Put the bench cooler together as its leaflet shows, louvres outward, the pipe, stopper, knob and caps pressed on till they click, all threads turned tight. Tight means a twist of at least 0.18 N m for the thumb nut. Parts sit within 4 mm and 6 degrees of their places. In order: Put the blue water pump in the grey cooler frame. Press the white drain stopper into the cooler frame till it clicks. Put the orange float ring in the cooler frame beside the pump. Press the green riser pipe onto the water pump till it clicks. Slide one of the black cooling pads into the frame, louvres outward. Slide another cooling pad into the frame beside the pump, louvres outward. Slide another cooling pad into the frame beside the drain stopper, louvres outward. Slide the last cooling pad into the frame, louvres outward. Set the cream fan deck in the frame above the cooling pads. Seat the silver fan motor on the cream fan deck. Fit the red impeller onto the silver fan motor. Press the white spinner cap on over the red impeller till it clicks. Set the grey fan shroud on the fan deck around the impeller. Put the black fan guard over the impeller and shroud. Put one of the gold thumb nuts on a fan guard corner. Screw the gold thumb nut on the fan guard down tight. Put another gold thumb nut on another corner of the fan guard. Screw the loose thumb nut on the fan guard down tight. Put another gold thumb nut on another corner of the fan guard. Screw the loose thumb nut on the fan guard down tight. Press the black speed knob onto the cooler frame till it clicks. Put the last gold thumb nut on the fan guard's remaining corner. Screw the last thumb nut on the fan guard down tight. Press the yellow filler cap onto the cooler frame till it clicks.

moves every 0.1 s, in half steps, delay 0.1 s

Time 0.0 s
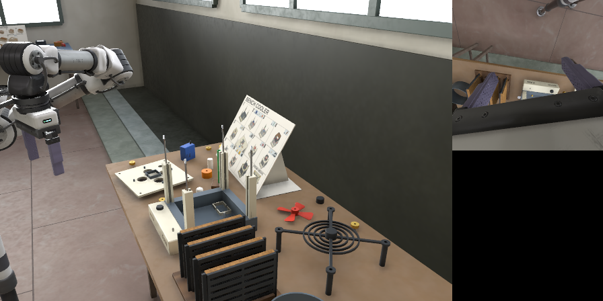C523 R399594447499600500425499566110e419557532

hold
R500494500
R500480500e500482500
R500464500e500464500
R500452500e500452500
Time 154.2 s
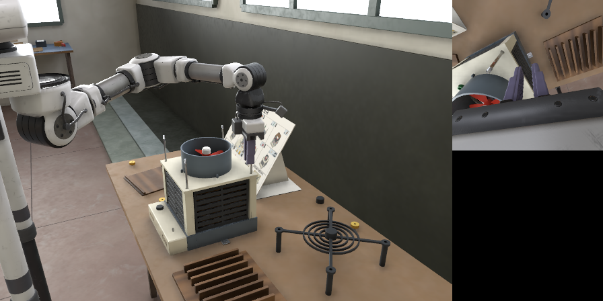C523 R518619494499600499520499402016e446564543

R595560466502532499500
R592560465500532497508
R594558464499532498500
R596556463499532498506
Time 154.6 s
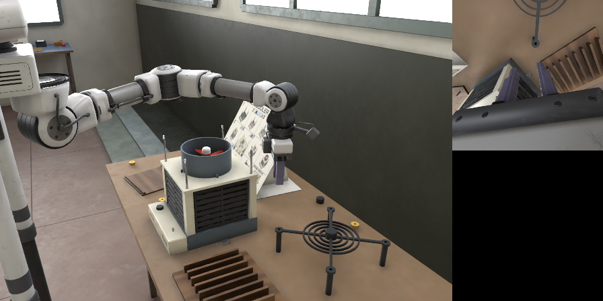C523 R538631487499600499499499400032e462571530

R597554462500530497500
R597550462502524499506
R594548461502516499500
R582544466500510497505
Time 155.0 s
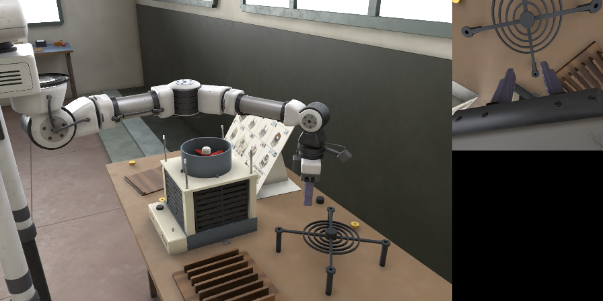C523 R557642479498600499480498402044e476578508

R561542475
R537534486
R516530495
R506522501
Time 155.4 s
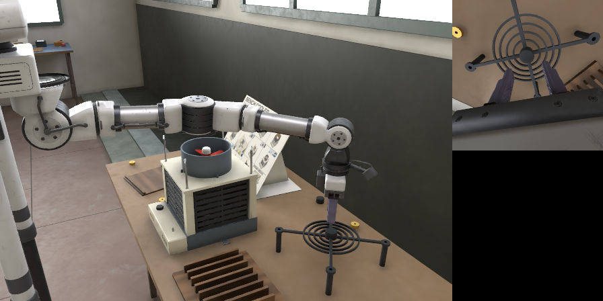C523 R568650474498600499477498403049e481582493

R502512503
hold
hold
hold
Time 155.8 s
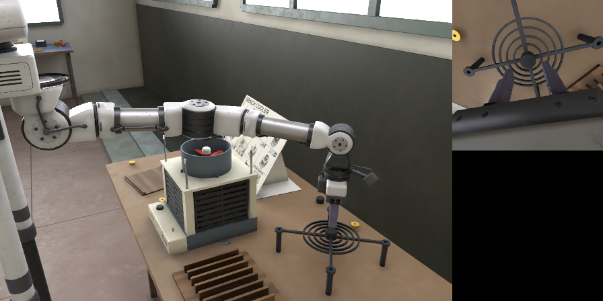C523 R569652475499600499477499403049e481583493

R500512500
R500524500
R499542498
R499548498
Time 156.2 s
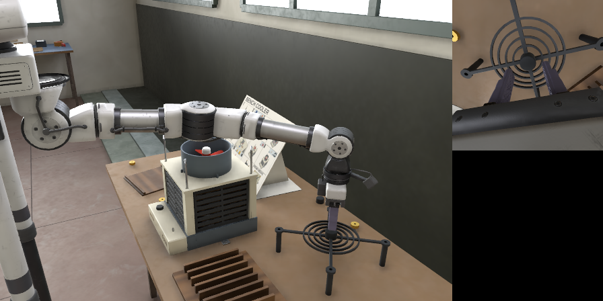C523 R568656475499600499477499403049e481585492

R500544500
R500532500
R502516499
hold
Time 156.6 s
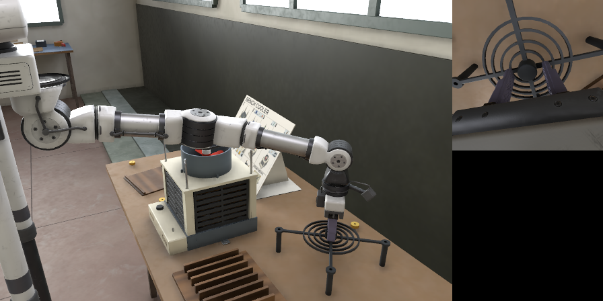C523 R568663474499600499477499403049e481589490

hold
R500500500500500500470
hold
hold
hold
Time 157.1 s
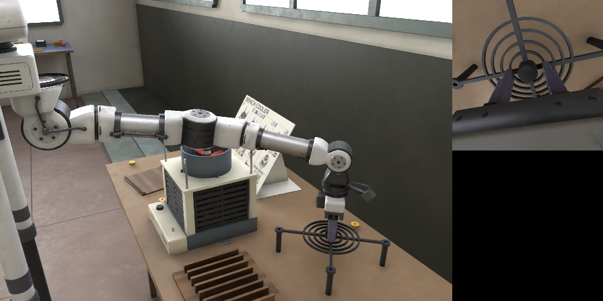C523 R568663475499600499477499403037e481589490

hold
hold
R500498500
R500488500
R498470501
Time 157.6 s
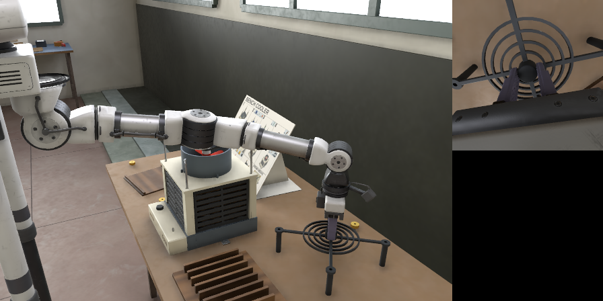C523 R568663474499600499477499403030e481589490

R498442501
R494416502
R490398503
R484390505
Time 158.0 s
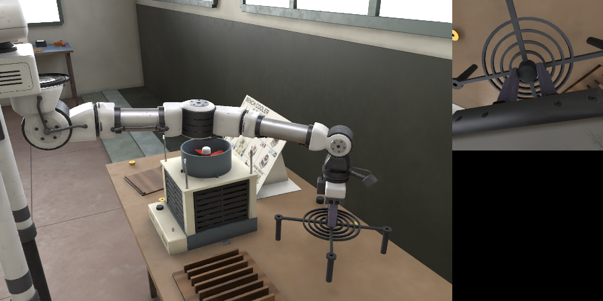C523 R567648475499600499477499403030e480581497

R476388509
R466390512
R454394516498502501500
R445400518
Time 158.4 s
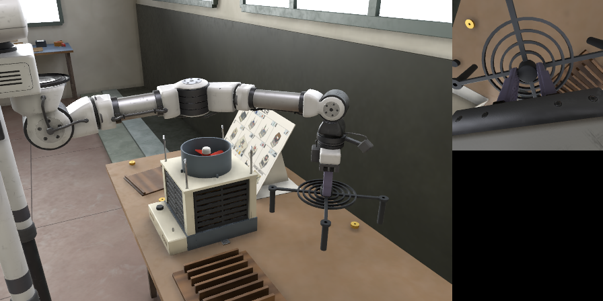C523 R561625477500600499477499403030e476569508

R436408522500502503500e461458567
R429416526501504502500
R421422529
R418424532498504501500
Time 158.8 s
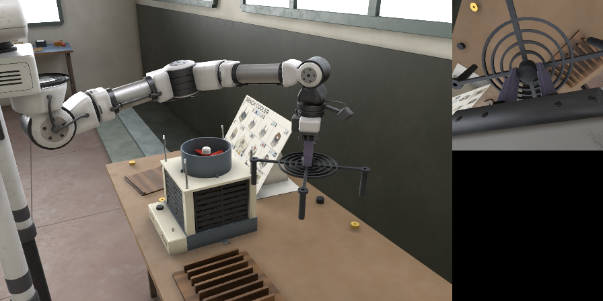C523 R547607482500600500475500403030e467560522

R416428536498504501500
R417432540500504503500
R417436547500504503500
R417440553498504501500
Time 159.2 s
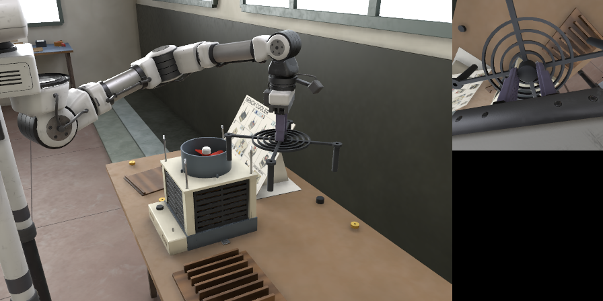C523 R530593491499600500472500404030e454553534

R415452560498504501500
R413462564498504501500
R411472565500504503500e404472550
R410480566500504500500e396472546
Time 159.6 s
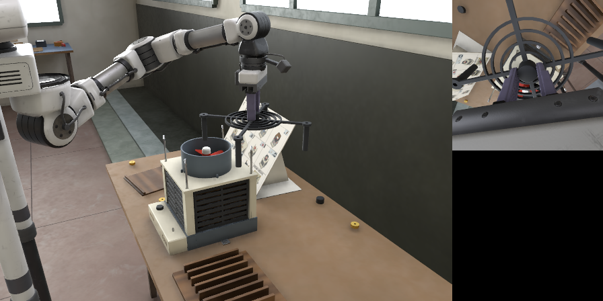C523 R512584503500600499469499405030e436548545

R407490566500504500500
R404498565498504501500
R407504560
R416506556e403502525
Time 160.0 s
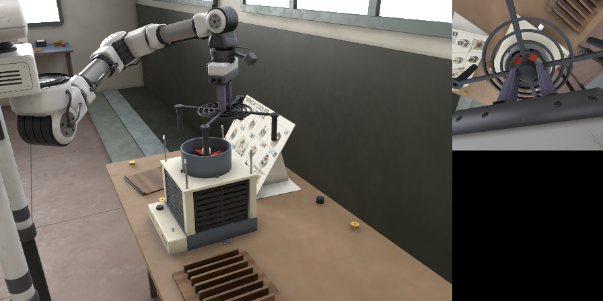C523 R493583516500600499467499406030e415548554

R437512542500502500500e417486512
R457516529e441490506
R478520515
R492520506
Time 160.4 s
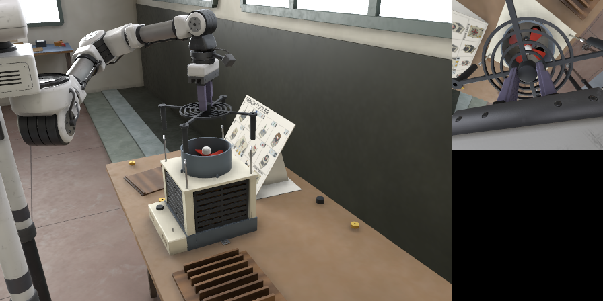C523 R483586522500600499466499406030e402547556

R498514501
hold
hold
hold
R501506502
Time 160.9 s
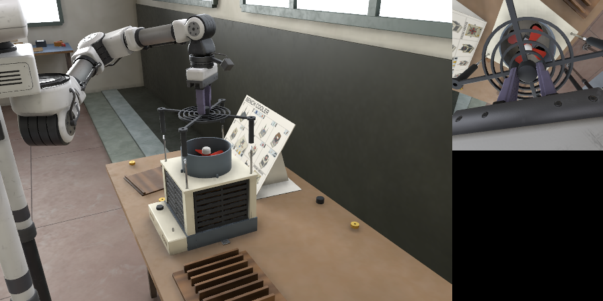C523 R483588522500600499466499406030e401548556

R501512502
R500514500
R500512500
R500512500
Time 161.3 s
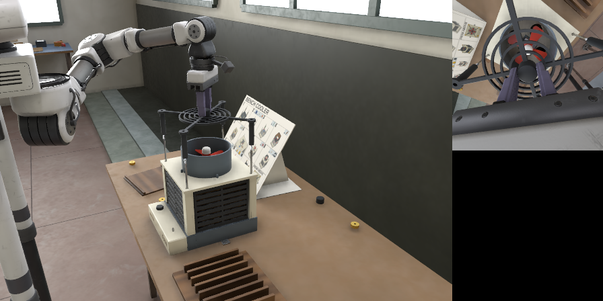C523 R483591523500600499466499406030e401549557

R500510500
R500506500
R500502500
hold
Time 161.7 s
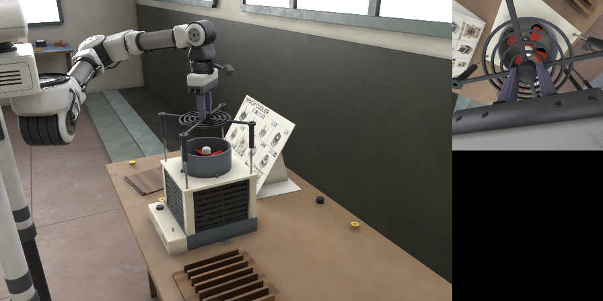C523 R483592522500600499466499406030e401550557

hold
R500512500
R500530500
R500554500
R500568500
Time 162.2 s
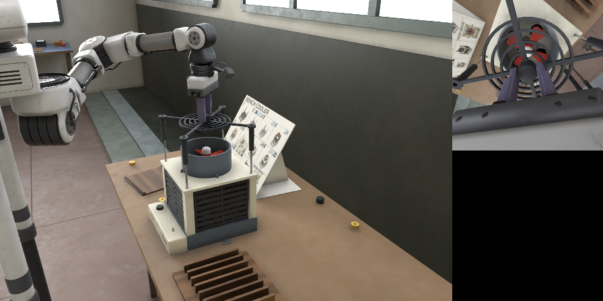C523 R483597522500600499466499406030e401553558

R500572500
R500564500
R500546500
R500528500
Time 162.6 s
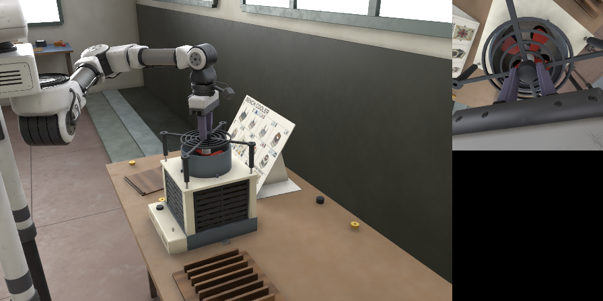C523 R483610522500600499466499406030e401559559

R499512498
R499504498
hold
hold
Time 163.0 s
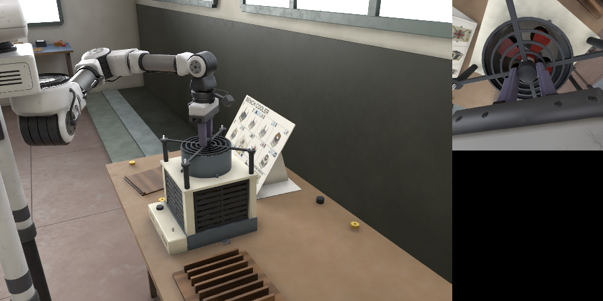C523 R483613522500600499466499406030e401559559

R500502500500500500510
hold
hold
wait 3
R500492500
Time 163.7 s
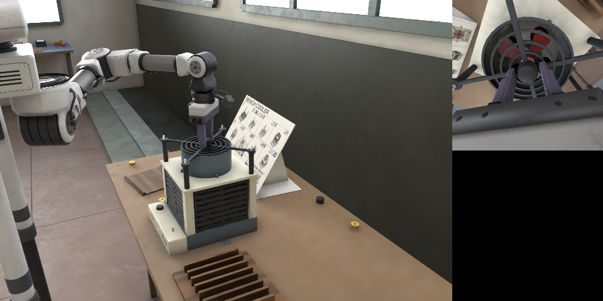C523 R483613522500600499466499406040e401560559

R501480502
R497472505
R490472510
R477478526
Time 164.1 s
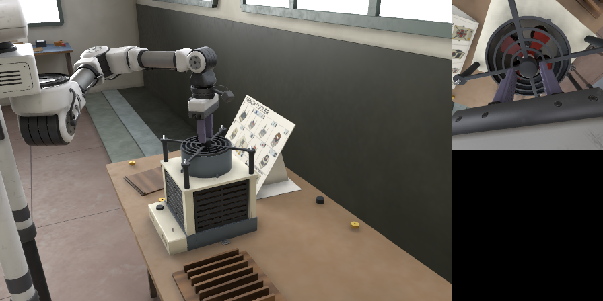C523 R482608523500600499466499406040e399557559

R460484547
R444488567
R432492579
R428500587
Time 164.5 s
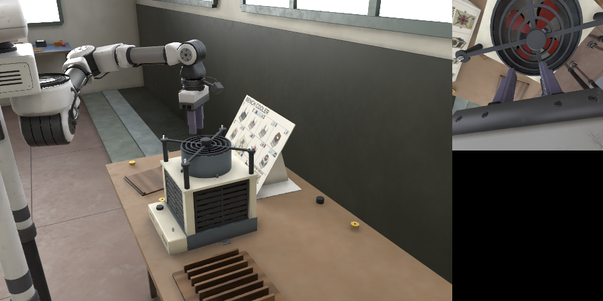C523 R472606535501600499466499406040e385558559

R430508588
R434520590
R439532591
R445544592
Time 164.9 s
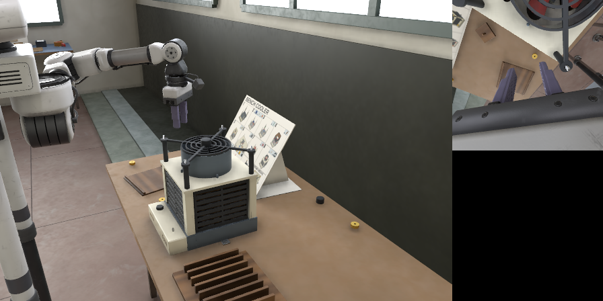C523 R458609554501600499466499406040e369563557

R452554588
R457562587e467542493
R457564585e471540492
R453562586501498502500e474536493
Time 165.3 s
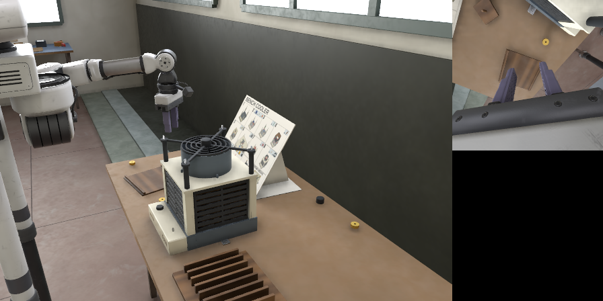C523 R449621572501600498466499406040e361571555

R447556585501496502500
R442550584502492499500
R436546584502492499500
R432542582501492502500
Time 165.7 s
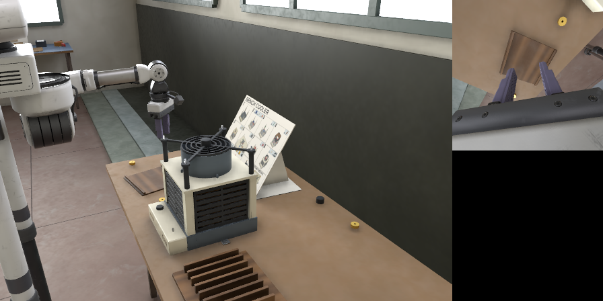C523 R437632589501600499470499405040e355577552

R429540581501490502500
R426536581500490500500
R425532579500490500500
R425532579502492499503
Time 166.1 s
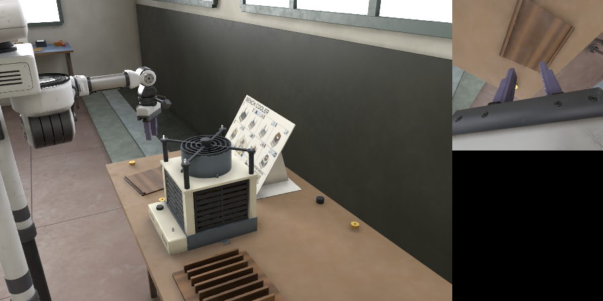C523 R423640605501600498477498403040e351580551

R425536579503494500500
R424540578501496502500
R427546575
R432556569
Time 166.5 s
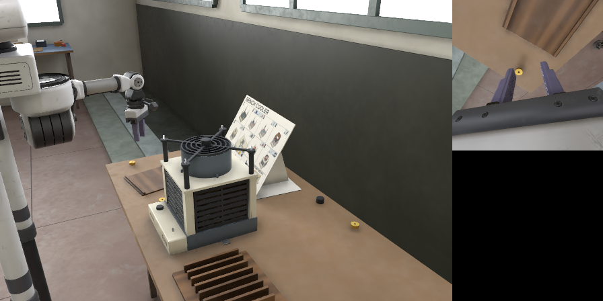C523 R407648621501600498480498402043e352583551

R440568563
R451574551
R469580535
R483570521
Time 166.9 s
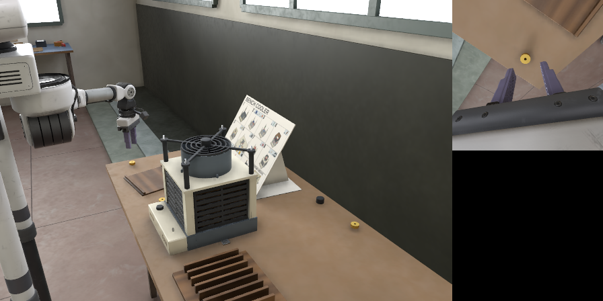C523 R397663632501600498480498402043e358590553

R496552508
R500530503
hold
hold
